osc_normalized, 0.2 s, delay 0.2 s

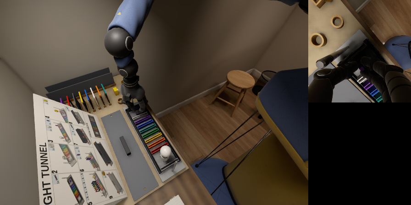R 581 -355 65, -2 -2 -100, -92 39 1, 4, tips 0 -14 176, 15 12 178, -15 12 178. Base. Camera 549 94 663, -9 -62 -78, -99 13 1

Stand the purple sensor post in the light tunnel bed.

[-0.006, -0.001, -0.009, 0.000, 0.000, 0.000, 1.00, 0.000, 0.000, 0.000, 0.000, 0.000, 0.000, 0.000, 0.000, 0.000, 0.000, 0.000, 0.000]
